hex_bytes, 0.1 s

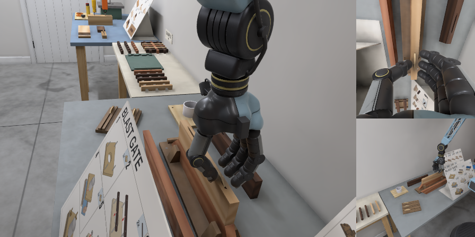R 114 350 417, 10 99 4, 95 -10 29, 14, tips 0 -20 176, 30 18 178, 0 17 179, -30 17 178. Camera 1305, 4 50 86, 100 -8 0

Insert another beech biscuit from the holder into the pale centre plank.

7FB8007F481C804801F7180081E8008007DF8008007D87FA8007E5800
